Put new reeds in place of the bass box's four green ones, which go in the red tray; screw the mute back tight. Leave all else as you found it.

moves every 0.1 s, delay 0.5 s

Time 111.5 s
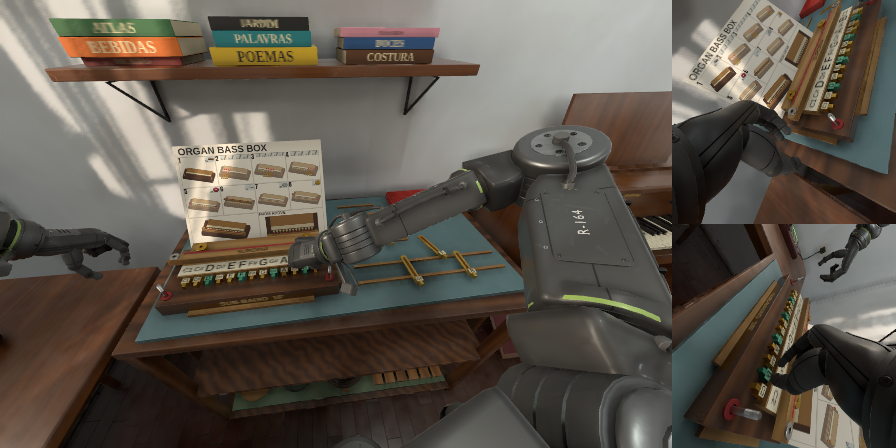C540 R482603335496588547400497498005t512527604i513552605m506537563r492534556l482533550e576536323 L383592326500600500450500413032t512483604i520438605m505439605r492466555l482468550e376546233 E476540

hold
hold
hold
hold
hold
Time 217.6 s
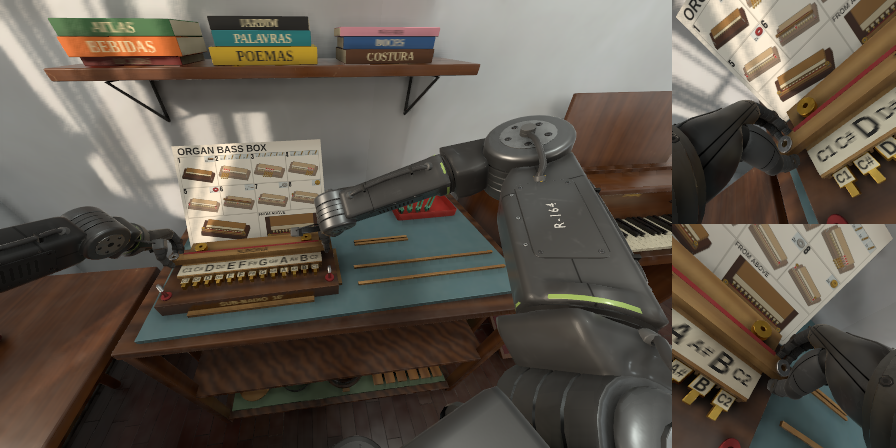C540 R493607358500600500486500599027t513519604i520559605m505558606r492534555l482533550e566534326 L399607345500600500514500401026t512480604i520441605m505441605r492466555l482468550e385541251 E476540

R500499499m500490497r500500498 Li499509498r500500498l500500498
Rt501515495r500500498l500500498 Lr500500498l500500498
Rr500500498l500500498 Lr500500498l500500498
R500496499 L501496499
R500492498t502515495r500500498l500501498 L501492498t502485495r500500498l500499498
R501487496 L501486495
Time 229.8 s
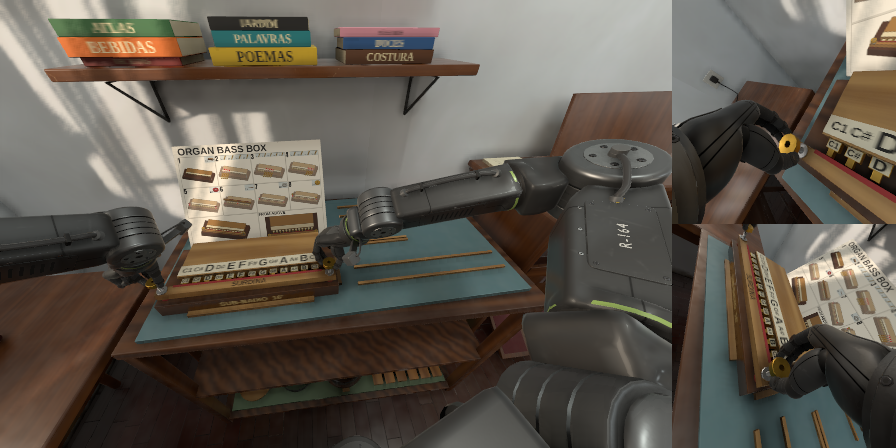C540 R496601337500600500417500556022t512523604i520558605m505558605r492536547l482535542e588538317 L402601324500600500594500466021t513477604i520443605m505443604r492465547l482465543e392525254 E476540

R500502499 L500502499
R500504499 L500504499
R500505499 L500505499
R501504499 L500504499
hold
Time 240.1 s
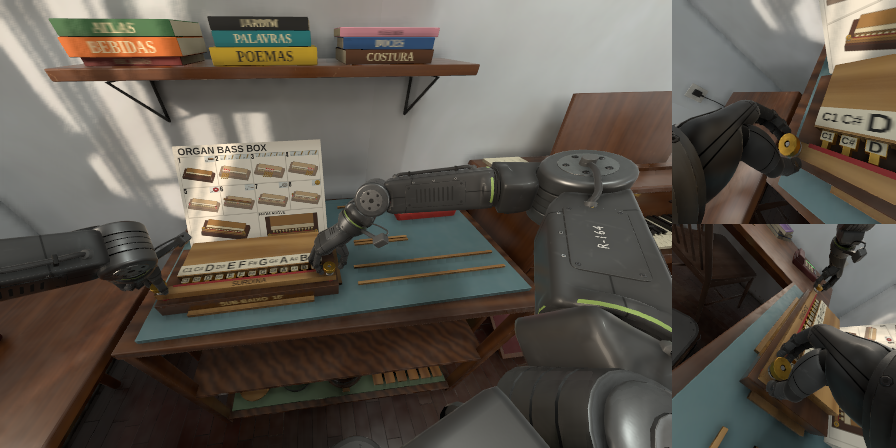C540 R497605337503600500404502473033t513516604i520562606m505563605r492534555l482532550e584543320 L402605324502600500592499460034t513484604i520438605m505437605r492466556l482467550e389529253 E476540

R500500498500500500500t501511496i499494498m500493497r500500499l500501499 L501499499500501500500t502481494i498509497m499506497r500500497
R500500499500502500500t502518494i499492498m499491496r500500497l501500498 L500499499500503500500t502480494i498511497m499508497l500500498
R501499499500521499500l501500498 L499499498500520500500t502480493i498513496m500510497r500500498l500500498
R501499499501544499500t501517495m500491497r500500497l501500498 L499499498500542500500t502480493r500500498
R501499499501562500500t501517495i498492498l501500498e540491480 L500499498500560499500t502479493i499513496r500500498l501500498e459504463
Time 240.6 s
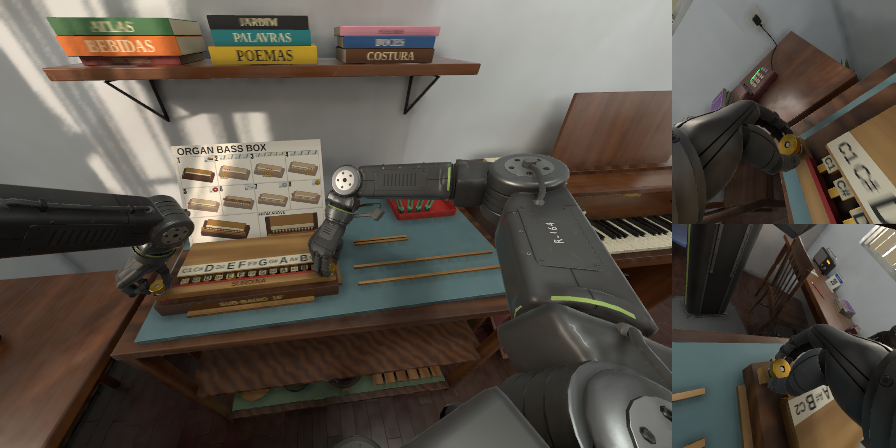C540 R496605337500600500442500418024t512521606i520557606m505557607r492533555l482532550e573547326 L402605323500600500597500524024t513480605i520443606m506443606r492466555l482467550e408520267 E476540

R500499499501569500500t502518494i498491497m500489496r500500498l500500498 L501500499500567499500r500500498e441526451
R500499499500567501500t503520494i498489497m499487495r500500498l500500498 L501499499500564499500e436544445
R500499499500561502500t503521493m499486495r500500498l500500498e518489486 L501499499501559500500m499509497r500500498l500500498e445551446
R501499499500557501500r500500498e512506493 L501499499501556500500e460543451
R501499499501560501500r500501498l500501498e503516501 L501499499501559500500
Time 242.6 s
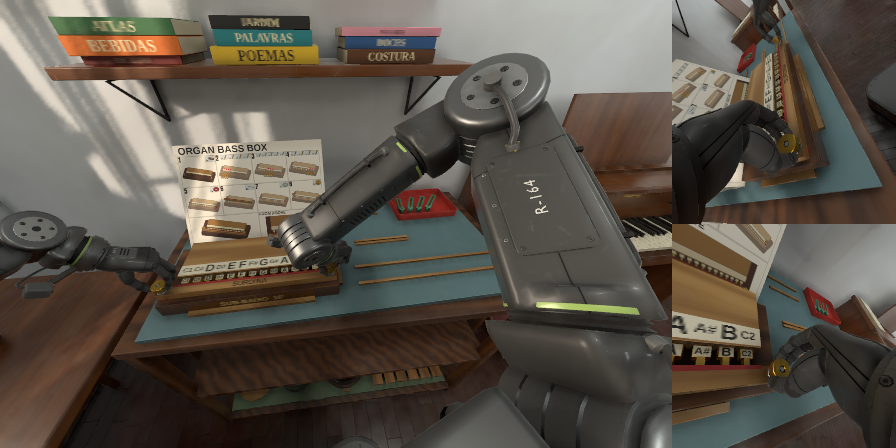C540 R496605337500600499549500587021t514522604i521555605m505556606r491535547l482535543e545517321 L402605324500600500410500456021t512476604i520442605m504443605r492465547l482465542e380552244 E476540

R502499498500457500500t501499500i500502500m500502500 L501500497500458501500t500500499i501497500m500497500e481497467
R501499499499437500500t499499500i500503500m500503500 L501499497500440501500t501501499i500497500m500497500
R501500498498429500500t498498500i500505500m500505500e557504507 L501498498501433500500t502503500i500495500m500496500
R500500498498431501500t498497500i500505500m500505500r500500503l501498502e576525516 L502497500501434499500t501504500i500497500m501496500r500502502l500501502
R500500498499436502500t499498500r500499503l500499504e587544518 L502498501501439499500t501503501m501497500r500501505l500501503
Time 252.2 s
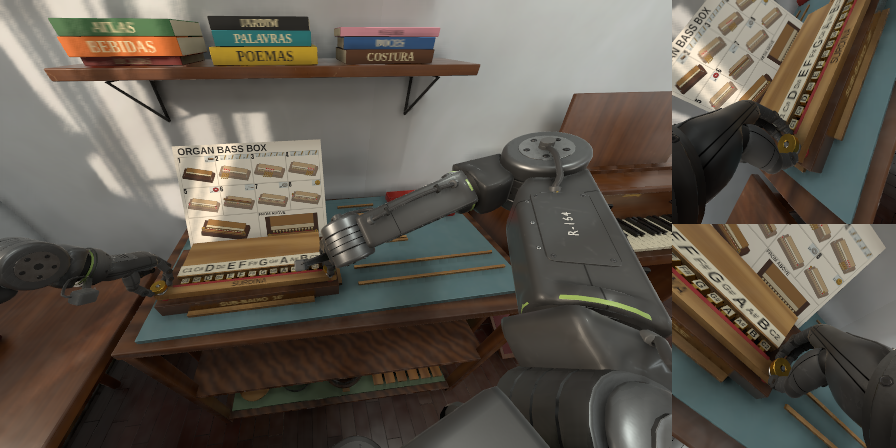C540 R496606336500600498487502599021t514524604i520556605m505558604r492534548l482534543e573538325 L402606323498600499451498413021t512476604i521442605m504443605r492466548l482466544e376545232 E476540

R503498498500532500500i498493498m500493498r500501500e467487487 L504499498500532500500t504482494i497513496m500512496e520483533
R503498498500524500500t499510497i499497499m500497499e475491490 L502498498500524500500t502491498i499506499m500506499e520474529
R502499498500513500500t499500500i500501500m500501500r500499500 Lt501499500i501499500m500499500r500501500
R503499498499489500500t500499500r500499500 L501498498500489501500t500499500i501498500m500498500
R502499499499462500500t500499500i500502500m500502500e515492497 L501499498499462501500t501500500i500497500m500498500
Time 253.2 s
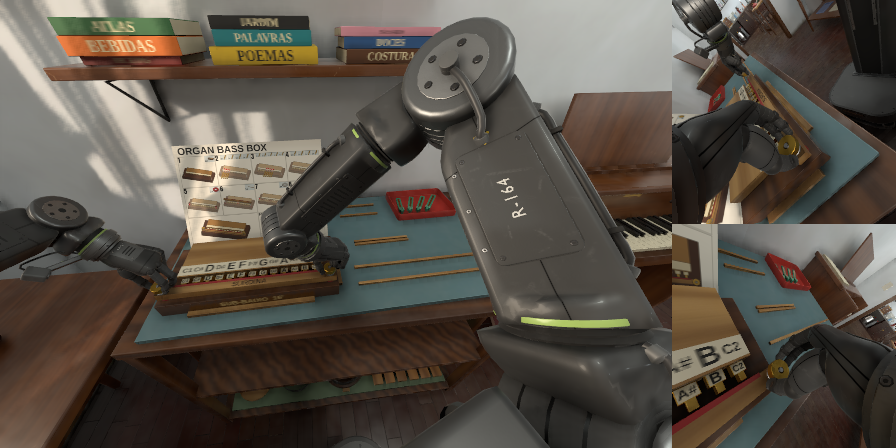C540 R497605337501600500579499562025t515519605i520557604m505557605r492535547l482535542e532511316 L402606323500600500400500494025t510479605i521442605m505441606r492465547l482465543e386546254 E476540

R500499499500447502500e578553505 L503498500502450499500m500501500e517451502
R501499499501453502500r500500503l500500502e566549498 L502498498502456499500m500502500r500499503l500500502e516464506
R501499499501457502500i500501501r500500503l501498504e554544494 L502498498501459499500l500500501e507487504
R500499500500454502500r500500503e544537490 L501499499501457499500m500501500r500500503l500500501e496511503
R500499500499449501500 L500499501501452500500m500501500l500500501e491527505
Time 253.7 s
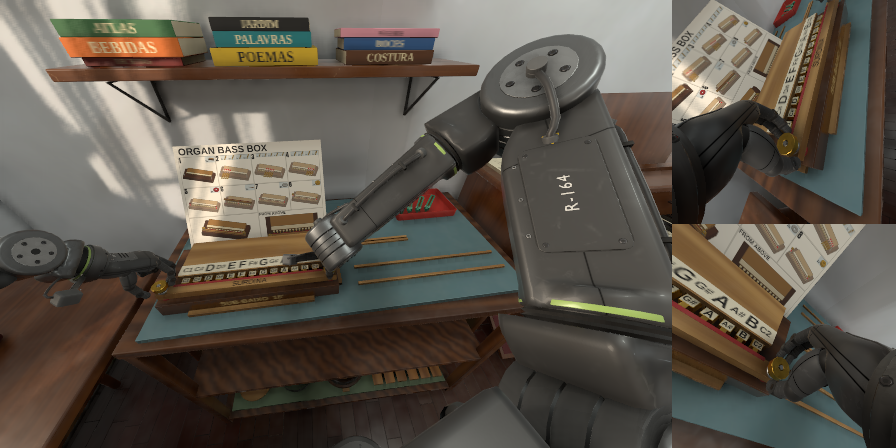C540 R497606337502600499500501600030t514517604i520560605m505561605r492535547l482535542e555514320 L402606324498600498441498419034t512483605i521437606m505436606r492466549l481466545e378538237 E476540

R500499500500445502500r500500502l500500501e520511491 L500498501502447501500l500500501e494532514
R500498501501445503500i500501500m500501501l500500501e513517496 L500498500502446501500
R499497501501446503500l500500501e509530502 L500498500501447501500
R500497501500443503500r500500501l500500501 L501499500500446500500l500500501e524491542
R501498500499437502500l500500501 L502500499499441500500e539475550
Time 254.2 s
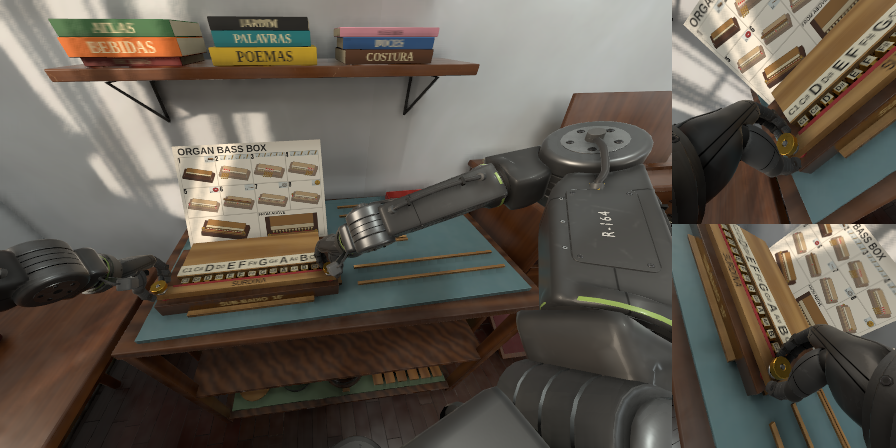C540 R496606337502600499427503569033t513516604i520562605m505562605r492535552l482533547e582534319 L402606323501600498515498401034t512484605i520437606m505437605r492466554l482467549e382527237 E476540

R500498500499432503500r500500501 L502500499499435500500e556464556
R499498499499429503500l500500501 L501499498499432501500e567463556
R499498499499439503500t499504501i500494500m500494500r500499501 L501497499500442502500t501495500i500506500m500505500e558477544
R499499499499462502500t499510501i500489500m500489500 L501497499500464502500t501489500i500511500m500510500
Rt500503500i500498500m500498499 L501498499t501495499i500503499m500502499
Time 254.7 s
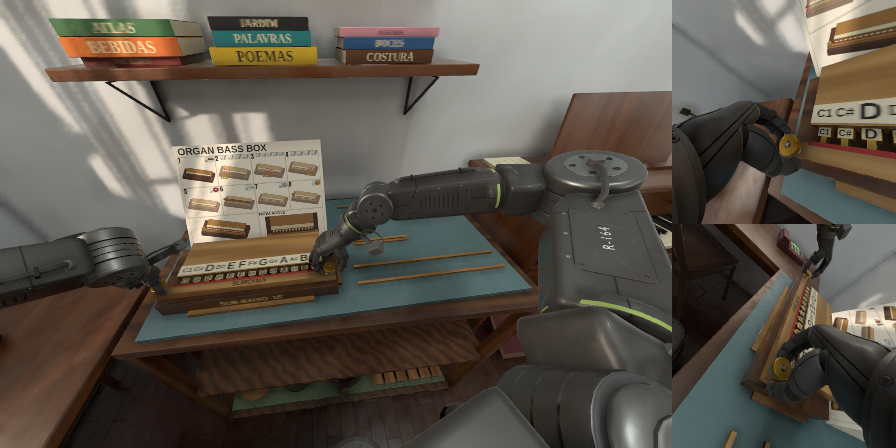C540 R497606337503600500401503490034t513516604i520563605m505563606r492535554l482533549e587542319 L402606324501600500583499445034t512484605i520437606m505437605r492466555l482467550e384533247 E476540

Rt501509498i499497499m500496498r500500499l500500499 L500499498t501488497i499505498m500505498r500500498l501500498
Rt501516495i499494498m500493497r500500497l501500498 Lt502480494i498509497m499508497
R500499499500501500500t501520494i499492497m500491497 L500499499500501500500t502478493i498511497m499509497r500500497l501500498
R500499499500512500500t501519494i499491497m500490497r500500498l501501498 L500499499500512500500i499512497m500509497l500500498
R500499499501535500500t500515496i499493498m500491497r500500498l501500498e524495489 L499499498500534499500t503479493m500509497r500500498l500500498e489490485
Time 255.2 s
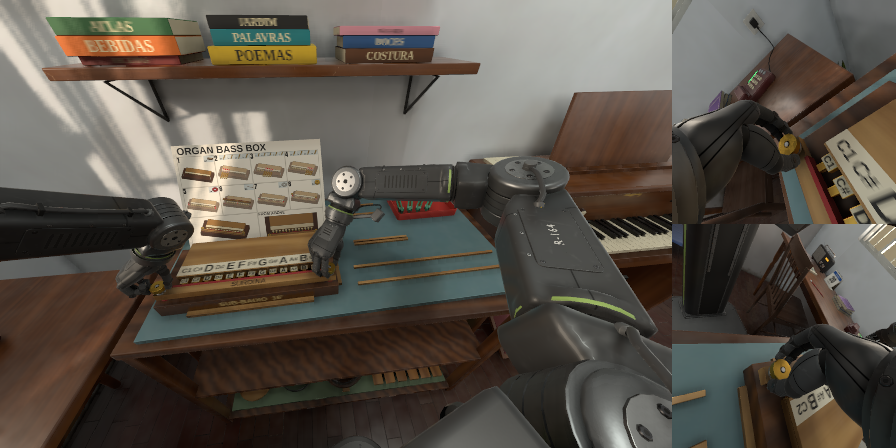C540 R496605336500600499442500419024t513520605i520556606m505557606r492534555l482533550e573548326 L402605323499600500597500522024t512479605i520443606m505443606r492466555l482467550e406521266 E476540

R500499499501556499500r500500498l500500498 L499499498500554499500r500500498l500500498e471494470
R500499500501568500500t501516495m499491497r500500498l500500498 L500500498500565499500r500500498l500500498e451511456
R500499500501568501500t502518495i499492498m499489497r500500498l500500498 L501500499500566500500e439534448
R500499500501563501500t502519494i498490497m499488496r500500498 L501499499501561500500r499500498l500499498e442546446
R500499499500558501500t501520493i498489497m499487495r500501498l500501498e514496490 L501499500501556500500e452550450
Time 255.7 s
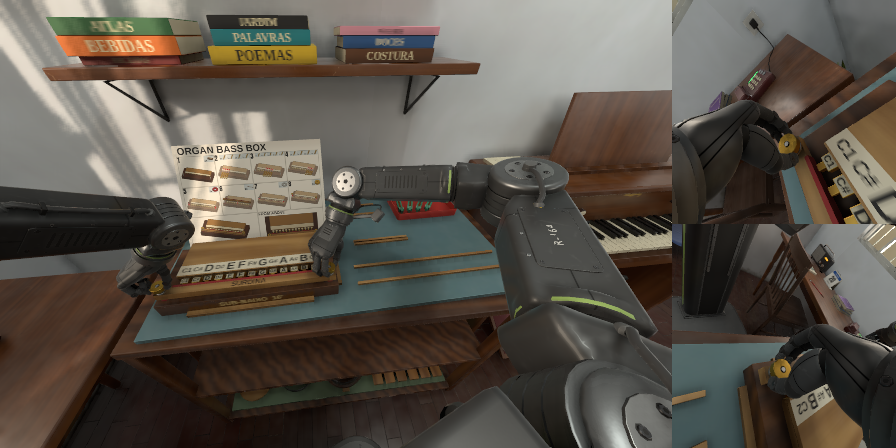C540 R496606336501600499436500423021t513522604i520555605m506557605r492534552l483533547e573548326 L402605323499600500599501515021t512477604i520443605m505444604r492466552l482467547e407521266 E476540

R501499499500558501500e508511497 L501499500501556500500
R501499500501561501500 L501499499501559500500i498513496r500499499l500499499e476529459
R502499501502563501500 L501499499501560499500e484522469
R501499501502561501500t503519494r499501499l500501499 L501499499501558499500
R501499500501560501500e456488521 L501499499501556499500
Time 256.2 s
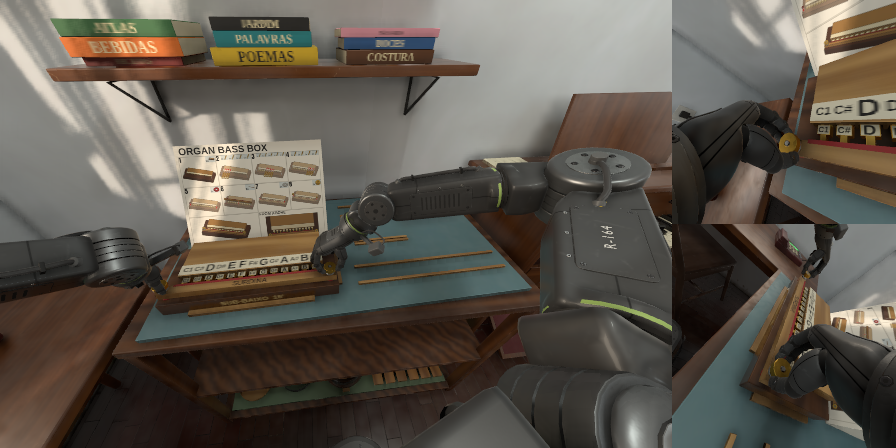C540 R497606337502600500401502510021t513523604i520556605m505557605r492534549l482533545e588541319 L402606324500600499571499429021t513476604i521442605m505444605r492466549l482466544e388527249 E476540

R502499500501560500500e442469519 L502499499501556499500m500510496r500499499e495529503
R502499499501561499500e426445512 L502499499500558499500
R502499499501564499500e412431499 L502499498500562499500
R503498499501567499500e409434487 L502499498501566499500
R504498499501560499500t500520493m500488496r500501499e422450481 L503499498501558499500
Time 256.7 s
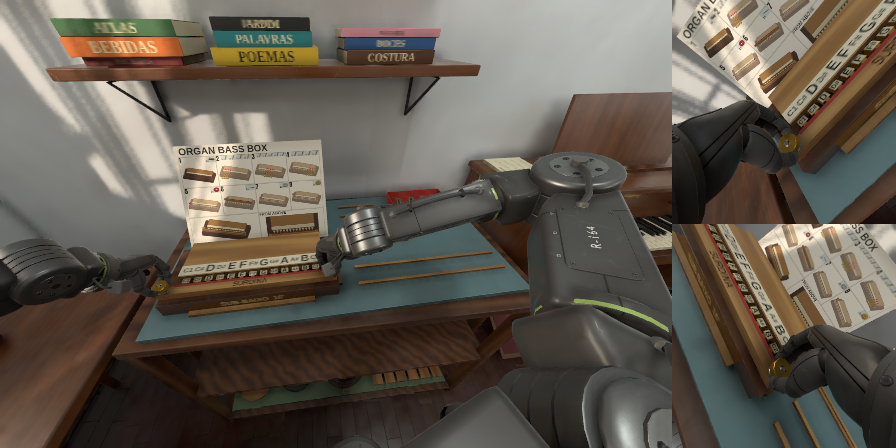C540 R496606337501600499440501580021t513523604i520556605m505557605r492535548l482534543e585544321 L402606324499600499497499400021t512476604i520442605m505444605r492466548l482465543e377540233 E476540

R503498499501547499500e441468481 L503498498501546499500
R503498498500537499500e456480484 L503498498500536500500e516502533
R503498498500533499500e463485485 L504499497499532501500e519488533
R502498498500528500500e470490487 L503499497499527501500e521474532
R502498498500517500500t499522493m499490496 L502498497500517501500
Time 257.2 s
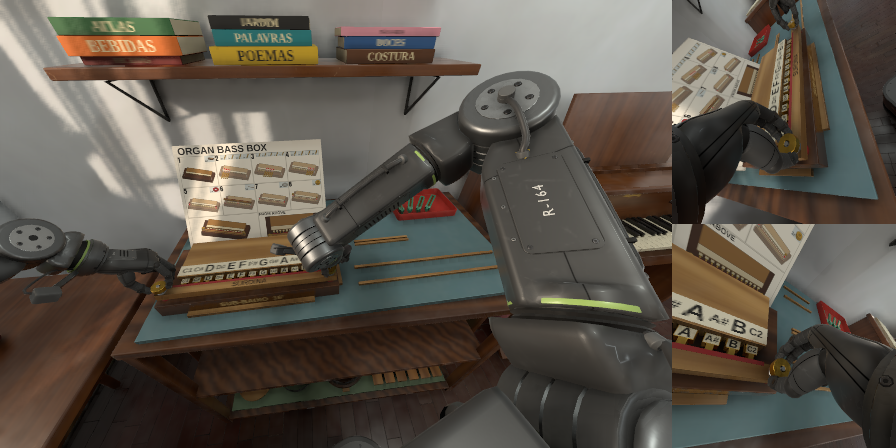C540 R496606337500600499541501591021t515522604i520556605m505557605r491535547l482535543e553522324 L402606323500600500414499450021t512476604i520442605m504444605r492465547l482465543e378551239 E476540

Lt506477492i498510497r500499500
hold
hold
Rt499519494i498492498m500492497 Lt504481494i499509498m500507498
R503499497500495501500t499508498i499497499m500496499 L501499497500495501500t502492498i500504499m500503499
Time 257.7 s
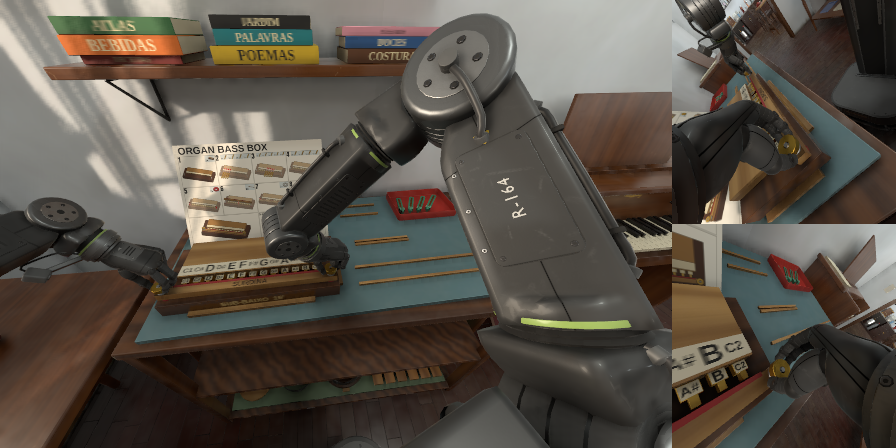C540 R497606337501600500583499556021t514522604i520555605m506556605r491536547l482535542e532511316 L403606323501600500400501500021t510478604i520444605m504445604r492465547l482465543e385549252 E476540

R503499498499475501500t500499500i500501500m500501500 L501499497499475502500t500501500i501500500m500500499e491492484
R503499498499451501500t500499500 L501500497499453502500t500501500i500499500m500499500e480496464
R502499498499435500500t499499500i500502500m500502500e543497505 L501499497500438501500t501501500i499498500m500499500
R500500497499429500500t498500500i500503500m500503500e567516517 L500499498501433500500t502501500i499497500m500498500e481490453
R499501498499432501500t499498500i500505500m500505500e584536523 L501498500501435500500t501504500i500496500m500497500
R499501499499437502500i500505500r500500501l500499501e591550519 L501499502501439499500i500495500m500498500r500500503l500500502
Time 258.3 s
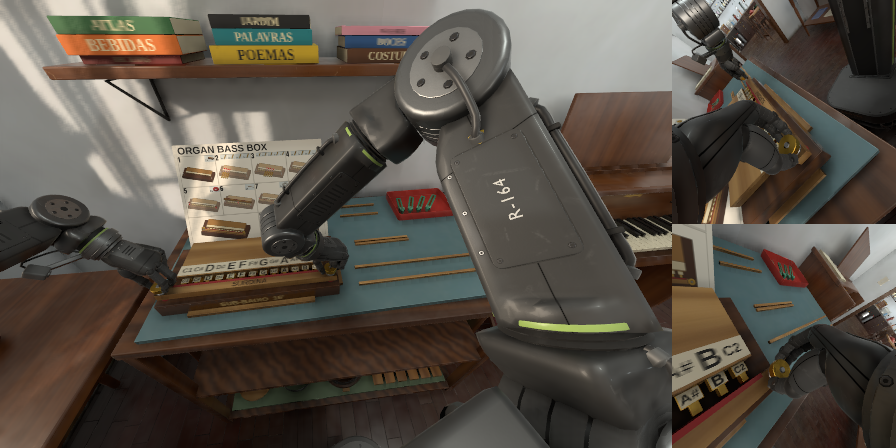C540 R497606337501600500584499554022t513521605i520555605m505556605r491536547l482535542e530510315 L403606323501600500400501503022t511478604i519443605m504444605r492464547l482465543e386546254 E476540

R500500499500443502500m500503500r500498505l500498504e586555510 L501498501502445499500t501503500i501496500m501498500r500502505l500502504e511455494
R501499499500448502500t499499500i500501500r500499504l500499503e575554501 L501498498502451500500i501499500m501499500r500501503l500501503e515459502
R501499499500452502500r500499506l501499505e562549494 L502497497501455500500r500501504l501501504e510476504
R501499499500452502500e551543490 L502498498501455500500r500501504l501501503e501501503
R500499500500448502500r500499504l500499503 L501499500502451500500i500501500r500501503e494521505
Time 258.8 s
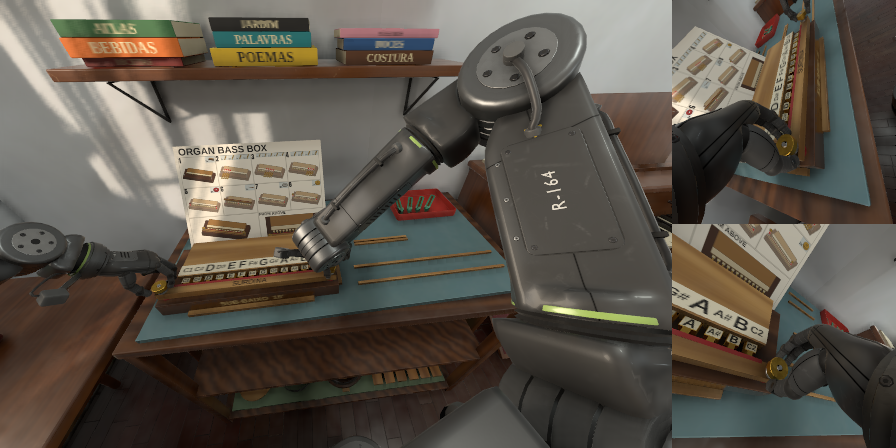C540 R497606337502600500521500598028t514518605i520559605m505559605r491536547l482535542e551513320 L402606324499600499425498434028t511480604i519440605m505439605r492464547l482465543e378541238 E476540

R500499500500444502500r500500502e524513490 L500499501502447501500r500500502e494532512
R500498501501444502500r500500501l500500501e516513494 L499498501502446501500l500500501
R500497501501445503500e508521500 L500498500501447501500
R500497502500445503500 L501498500501447501500e521492539
R500498501499440503500 L502499500500442501500e535476548
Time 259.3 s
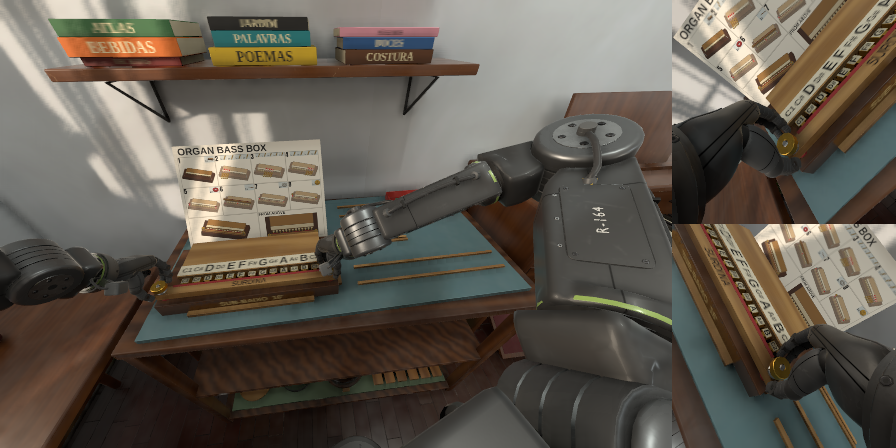C540 R496606337502600499443502582034t513516605i520563605m505563605r492534553l482533547e581534320 L402606323500600498496498400034t512484604i520437605m505437605r492466553l482467548e381528236 E476540

R499498500499433503500 L501499500500436501500e552462555
R499498499499429503500 L500498499500432502500e565460557
R499498499499433503500t500504500i500497500m500496500 L499497499500436502500t500497500i500503500m500503500e566468550
R499498499499455502500t500510500i500491500m500491500 L499496500501457502500t500491500i500509500m500509500
Rt500504499i499499500m500499499 Lt501498500i500502500m500502500
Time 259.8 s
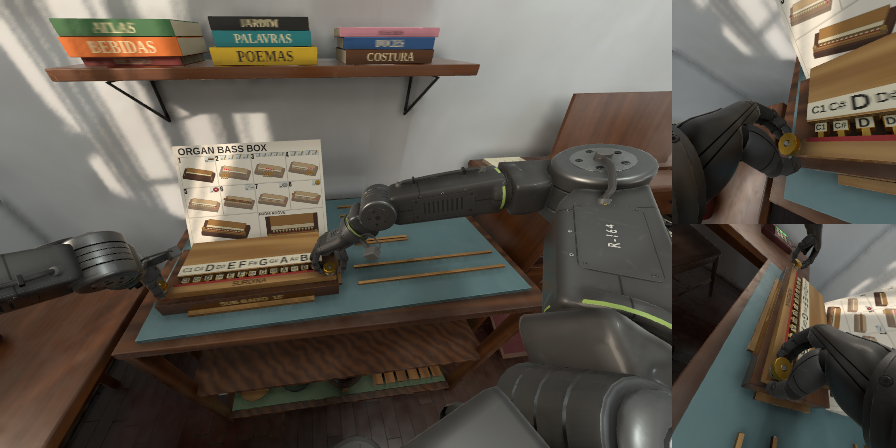C540 R497606337503600500400503505034t513516605i520562605m505563605r492534555l482533550e587541318 L402606323501600499574499433034t512484604i520437605m505437605r492466555l482467550e383535246 E476540

Rt501510497i499497499m500496498r500500499l500500499 Lt501493499i499503499m500502499r500500499l500500499e509498506
Rt501517495i499494498m500493497r500500497l501500498 Lt502487496i499506498m500505497r500500497l500500498
R500499499500501501500t501519494i499492498m500492497 Lt502479493i499510497m499509496
R500499499500507501500t502520494m500492497l501501498 L500498499500506500500m499508498r500500498l501500498
R500499499501528500500t502520493i499492498m500491497r500500498l501500498 L499498499500527500500t502481494i498511497m500509498r500500498l501499498
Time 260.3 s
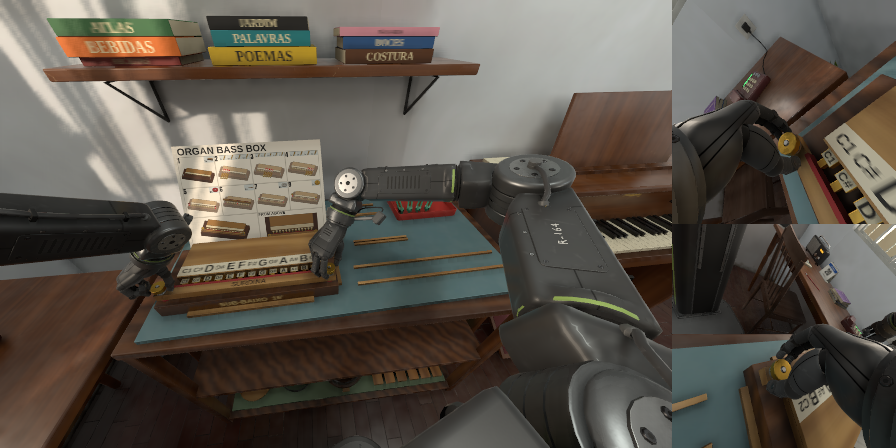C540 R496606336501600500439500421027t513520605i520559605m505559606r492534555l482533550e573547326 L402606323501600500598499519027t512481604i520441605m505441605r492466555l482467550e406521266 E476540

R500499499501550499500t502513496i499495499m500494498r500500498l500500498 L499499498500549500500r500500498e475494474
R500499499501565499500r500500498l500500498 L500499498500563500500m500508497r500500498l500500498e452511459
R500499499501569500500t502515496i499493498m500493498r500500498l500500498 L501499499500567500500t503480493r500500498l500500498e438531448
R500499499501565501500t502516495i499491498m500491497r500500498 L501499499501563500500e438546445
R500499498501559502500t502518494i499490497m500490497r500500498l500501498e516492488 L500499499501558500500i499512497r500500498l500500498e449549448
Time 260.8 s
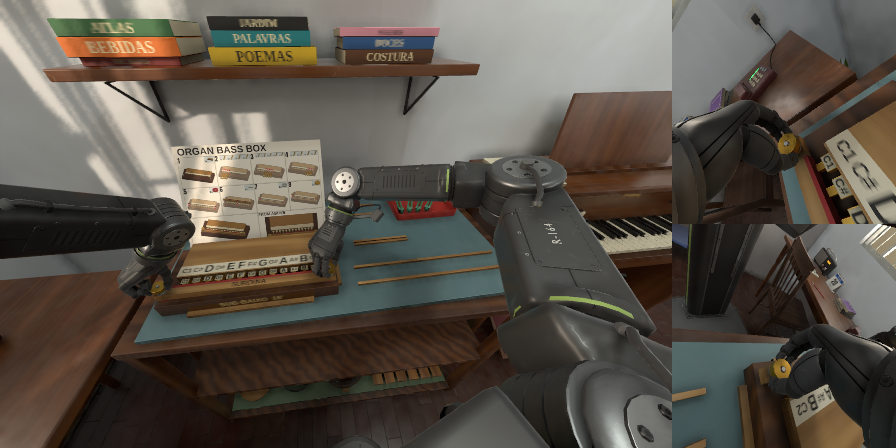C540 R496606337500600499441499419022t513522604i520557605m505558604r492534553l483533548e573547326 L402606323500600500598500522021t512477604i520442605m505444604r492466553l482467548e408520267 E476540

R500500498500557501500r500501498e509509496 L500499499501557500500e461546451
R500499499500561501500 L500499499501560499500t501482494r500499498l500499499
R501499500501565501500l500501499 L501499499501561499500
R501499500502564501500 L501498499501559499500
R501499500502561501500e458490521 L501498499501557500500
